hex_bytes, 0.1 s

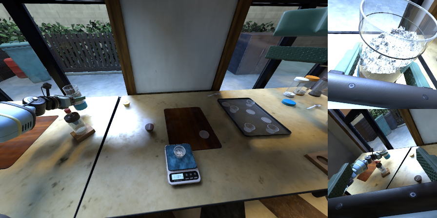R 169 25 182, -75 7 65, 63 36 69, 110. L -538 374 580, 21 35 91, 97 0 -23, 66. Base. Head 7 39. Camera 496, 0 63 78, 100 0 0

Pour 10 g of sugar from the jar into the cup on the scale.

80080080080080080000077A80083B800800800800800800800800800
